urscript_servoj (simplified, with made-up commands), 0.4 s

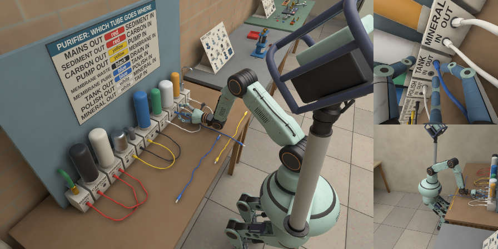R joints 22 48 108 -26 -69 -162, 633 -168 849, 98 4 -17, -17 13 -98, 46, tips 0 -53 147, 17 10 147, -18 11 147. Torso joints 204. Base. Camera 48 754 1766, 37 -63 -68, -86 -51 0
servoj([0.3783, 0.8335, 1.8897, -0.4463, -1.1996, -2.8314])
rq_move(172)
set_thumb([0.000, -0.053, 0.147])
set_index([0.017, 0.010, 0.147])
set_middle([-0.018, 0.011, 0.147])
set_torso([0.204])
set_base([0.000, 0.000, 0.0000])

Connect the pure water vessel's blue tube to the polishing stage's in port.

servoj([0.3688, 0.6516, 2.0143, -0.4125, -1.0065, -2.5924])
rq_move(171)
set_index([0.017, 0.009, 0.146])
set_base([0.000, 0.000, 0.0002])
